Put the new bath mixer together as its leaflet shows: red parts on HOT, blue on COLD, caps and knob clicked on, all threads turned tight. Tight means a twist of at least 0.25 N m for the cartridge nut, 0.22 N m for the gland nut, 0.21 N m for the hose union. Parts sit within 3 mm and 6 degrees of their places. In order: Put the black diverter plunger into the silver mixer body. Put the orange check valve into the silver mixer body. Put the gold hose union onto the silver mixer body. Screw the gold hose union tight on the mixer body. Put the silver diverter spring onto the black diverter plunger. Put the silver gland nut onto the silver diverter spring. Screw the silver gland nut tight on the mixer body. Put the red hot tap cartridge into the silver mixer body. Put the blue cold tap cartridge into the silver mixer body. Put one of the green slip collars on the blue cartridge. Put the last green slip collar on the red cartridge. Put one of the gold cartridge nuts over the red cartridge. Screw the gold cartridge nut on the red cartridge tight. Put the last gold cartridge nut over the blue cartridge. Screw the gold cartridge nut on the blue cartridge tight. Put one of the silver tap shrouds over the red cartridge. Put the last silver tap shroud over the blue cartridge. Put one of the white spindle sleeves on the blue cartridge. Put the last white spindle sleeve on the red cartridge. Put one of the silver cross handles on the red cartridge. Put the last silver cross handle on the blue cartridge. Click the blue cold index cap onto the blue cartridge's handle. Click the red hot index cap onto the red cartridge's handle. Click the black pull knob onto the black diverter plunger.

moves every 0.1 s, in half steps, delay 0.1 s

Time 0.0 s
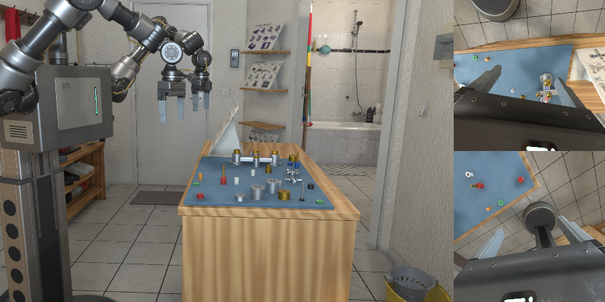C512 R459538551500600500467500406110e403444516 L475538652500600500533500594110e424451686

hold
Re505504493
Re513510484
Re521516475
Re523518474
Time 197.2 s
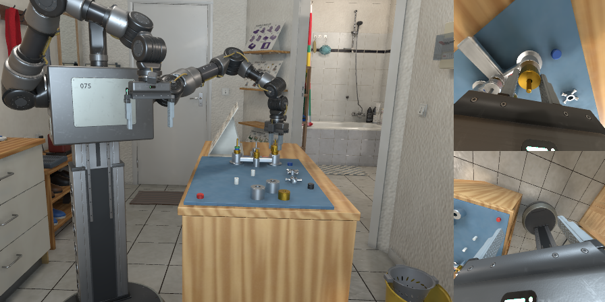C512 R449538511500600500413500451110e384448514 L563585672500600500563500423041e509483680

L500500500500618500500
L500500500498620500500
L500500500498620500500
L500500500498620500500e506480479
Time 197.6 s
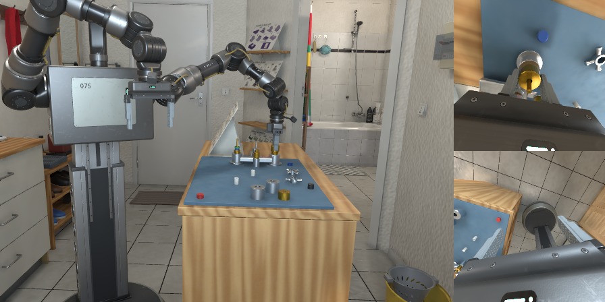C512 R449538511500600500413500451110e384448514 L563585672499600500501500400041e510478676

L500500500498620500500
L500500500498620500500
L500500500498620500500
L500500500498620500500
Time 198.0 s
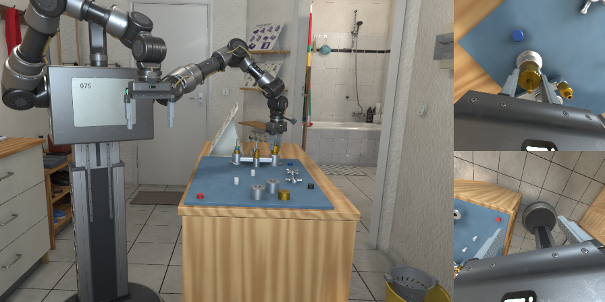C512 R449538511500600500413500451110e384448514 L563585672500600500423500436041e512474671

L500500500498622500500
L500500500500620500500
L500500500500612500500
L500498500500576500500
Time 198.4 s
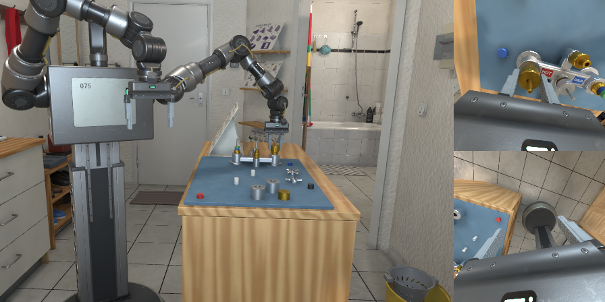C512 R449538511500600500413500451110e384448514 L563585672500600500400500509041e514471665

L500498500500536500500e503500496
hold
hold
hold
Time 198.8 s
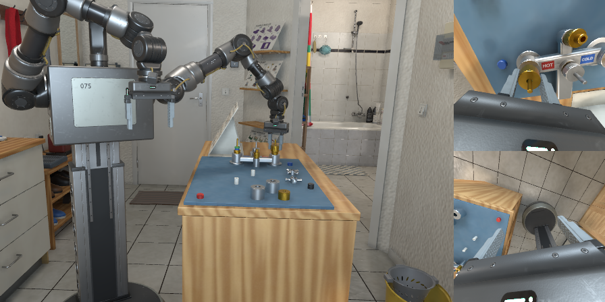C512 R449538511500600500413500451110e384448514 L563585672500600500409500541041e515470663

L500500500500498500510
L500500500500488500500
L500500500500452500500
L498500500500412500500
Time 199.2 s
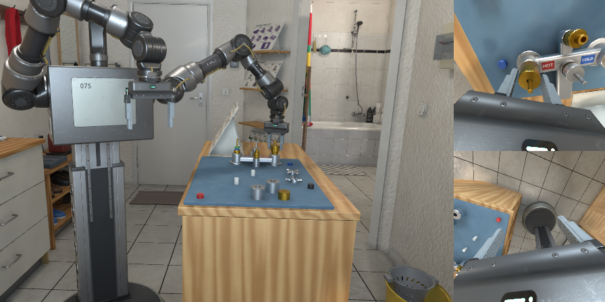C512 R449538511500600500413500451110e384448514 L563585672500600500408500539051e515470663

L498500500500384500500
L498498500500376500500
L498498500500376502500
L500500498500378502500
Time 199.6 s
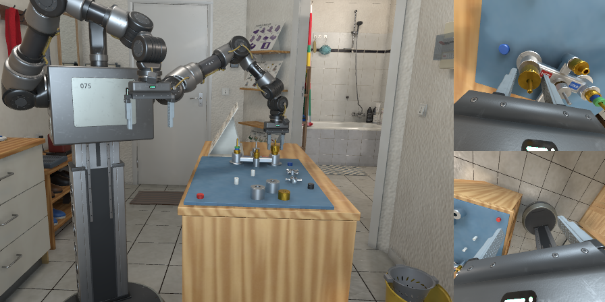C512 R449538511500600500413500451110e384448514 L563585672500600499403500475051e513472668

L500500498502378502500
L500500500502378500500
L500500502502376500500
L498500500500378500500e490528531
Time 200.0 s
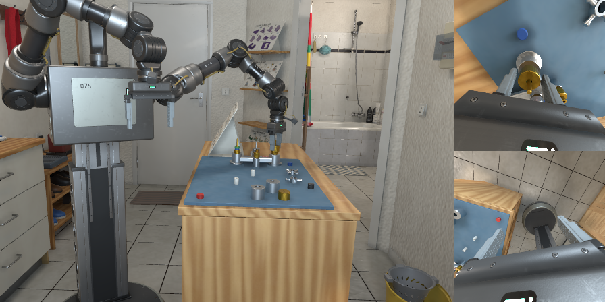C512 R449538511500600500413500451110e384448514 L563585672499600500451499413051e511476673

L498500500500378500500
L498500500502378500500
L500500500502376502500
L500498500502378502500
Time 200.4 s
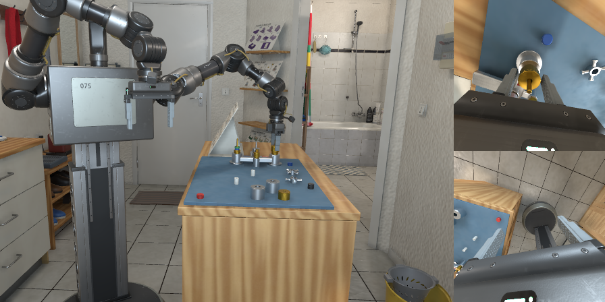C512 R449538511500600500413500451110e384448514 L563585672500600499518499402051e509481679

L500498500500376500500
L500500500500376500500
L498500500500376500500
L498500500502376500500
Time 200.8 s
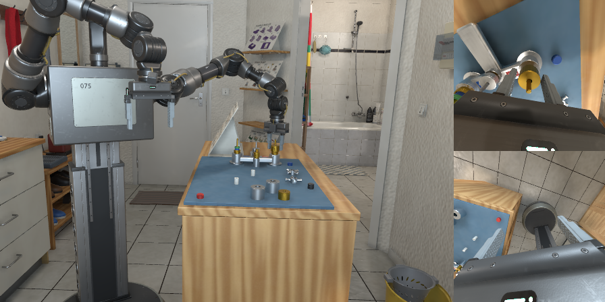C512 R449538511500600500413500451110e384448514 L563585672500600499583500445051e508485682

L500500500502378500500e497532516
L500500498500378502500
L500498500500378502500
L500498500500378500500
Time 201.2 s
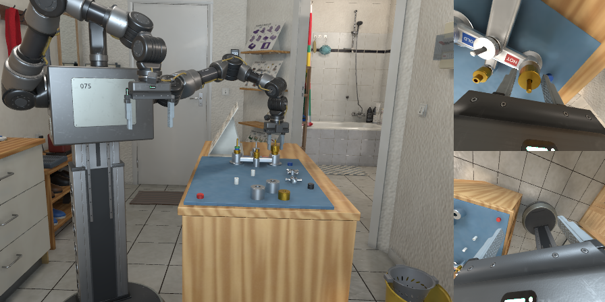C512 R449538511500600500413500451110e384448514 L563585672500600500595500532051e507491685

L500500500502378500500e499510504
L498500498500378500500
L498500500500376502500e502498498
L500500500500376500500
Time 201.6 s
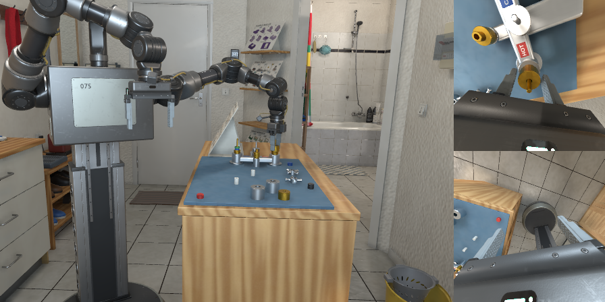C512 R449538511500600500413500451110e384448514 L563585672500600500544500590051e507494687

L500500502502376502500
L500500500500380500500e500502500
L500498500500400500500
L498498500500422500500
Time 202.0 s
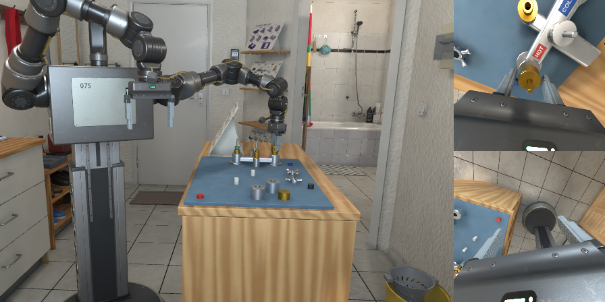C512 R449538511500600500413500451110e384448514 L563585672500600500466500594051e507495687

L498498498500438500500
L498500500500442500500e498534512
L500500500500460500500e500544512
L500500500500480500500
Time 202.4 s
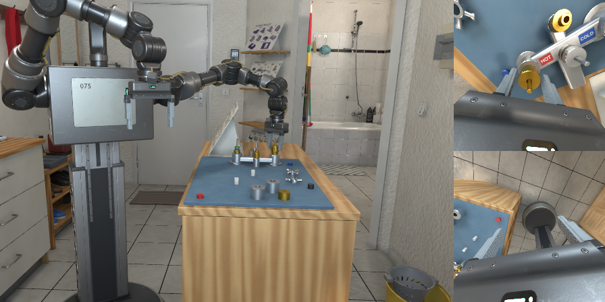C512 R449538511500600500413500451110e384448514 L563585672500600500427500568051e507497688

hold
hold
hold
L500498500500504500460
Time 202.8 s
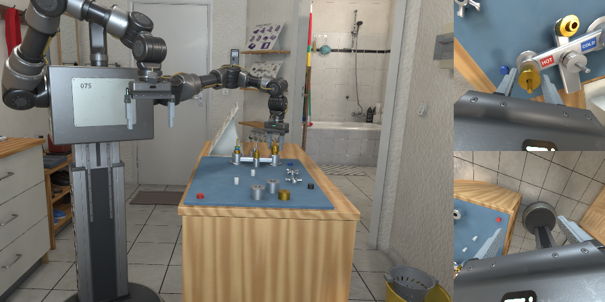C512 R449538511500600500413500451110e384448514 L563585672500600500421500561051e507501689

L500500500500512500460e501486496
L500500500500550500460e503456486
L498500500500592500460
L500498500500620500490
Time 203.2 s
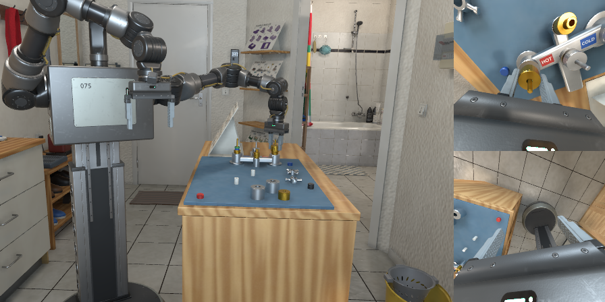C512 R449538511500600500413500451110e384448514 L563585672500600500428500570040e507498688

L500498500500628500490
L498498500498628500490
L498498500498628500500
L500498500498628500500
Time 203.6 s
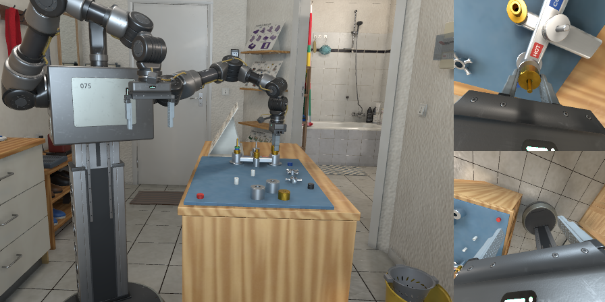C512 R449538511500600500413500451110e384448514 L563585672499600500489500599040e508491685

L500498500498628500500
L500498500498626500500
L500498500498628500500
L500498500498628500500
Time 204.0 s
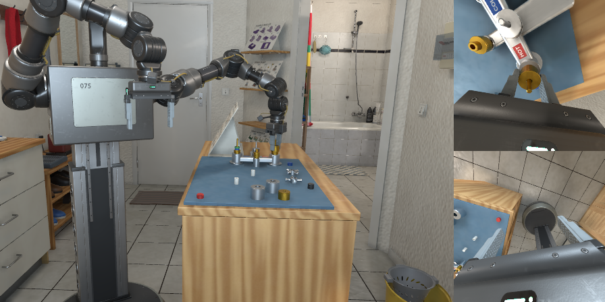C512 R449538511500600500413500451110e384448514 L563585672499600500574500568040e509486682

L500498500498628500500
L500498500498628500500
L500498500498626500500
L500498500500626500500
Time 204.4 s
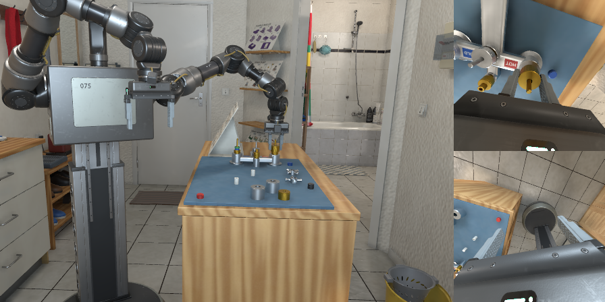C512 R449538511500600500413500451110e384448514 L563585672500600500600500491039e510481678

L500500500500626500500
L500500500500628500500
L500498500500628500500
L500498500498628500500
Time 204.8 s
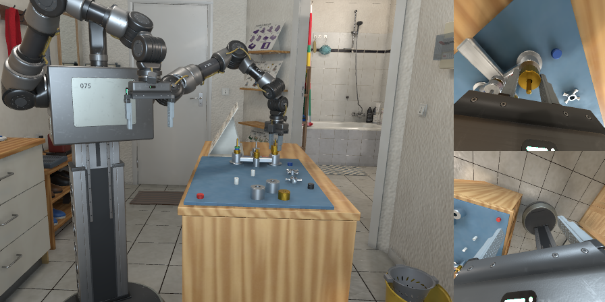C512 R449538511500600500413500451110e384448514 L563585672499600500569500427039e511476673

L500498500498628500500
L500498500498628500500
L500500500498628498500
L500500500498626498500
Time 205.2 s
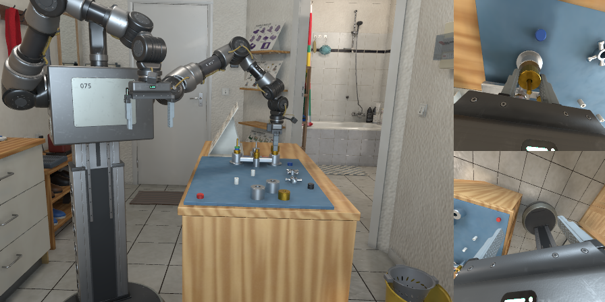C512 R449538511500600500413500451110e384448514 L563585672499600500493500400039e514472667

L500498500498628500500
L500498500498626500500
L500498500498628500500
L500500500498628500500
